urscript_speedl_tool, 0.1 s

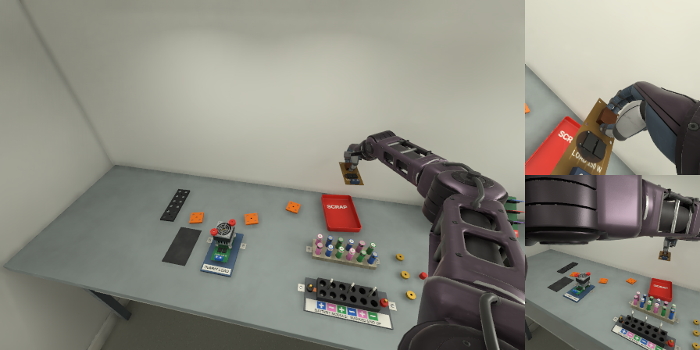R 310 495 617, 1 99 11, 4 -12 99, 23, tips 13 21 104, 20 57 105, 6 57 105, -8 35 47, -18 35 43. Base. Camera 758, 0 66 75, 100 0 0

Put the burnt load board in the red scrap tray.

speedl(in_tool([-0.001, -0.003, 0.027, 0.00, 0.00, 0.00]), a=5)
rq_move(228)
set_thumb([0.000, 0.000, 0.000])
set_index([0.000, 0.000, 0.000])
set_middle([0.000, 0.000, 0.000])
set_ring([0.000, 0.000, 0.000])
set_little([0.000, 0.000, 0.000])
set_base([0.000, 0.000, 0.00])
